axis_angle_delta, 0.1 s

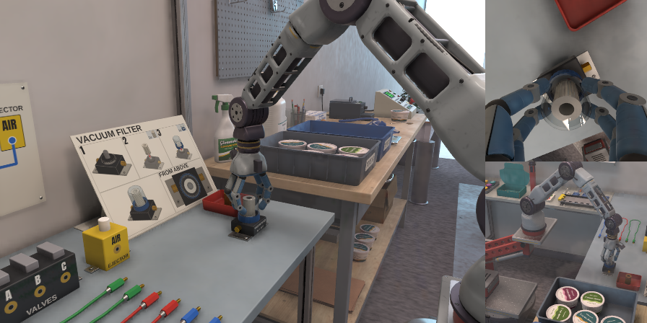R 836 -213 74, 0 0 -100, -47 -88 0, 39, tips 19 -27 145, 18 28 146, -18 28 145, -18 -28 146. Camera 387 584 451, 49 -83 -27, -86 -50 -1

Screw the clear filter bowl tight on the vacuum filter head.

position: 0.0 0.1 0.1; rotation: 0.05 -0.08 -1.00 5.5; gripper: 2.4; thumb: 0.0 2.9 -1.2; index: 0.0 -4.2 -2.0; middle: 0.0 -4.1 -1.9; ring: 0.0 4.1 -2.0
